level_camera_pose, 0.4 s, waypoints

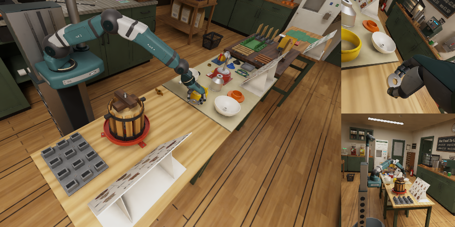R 226 640 746, 0 100 0, 99 0 -13, 42, tips 15 16 124, 22 73 125, 4 73 125. Base. Camera 1585, 10 71 70, 99 -13 0
R557660436500600500599500487042t500500500i500500500m500500500 B500500500

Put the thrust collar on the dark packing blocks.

R543641432500600500598500482027t500508499i500496499m500498499
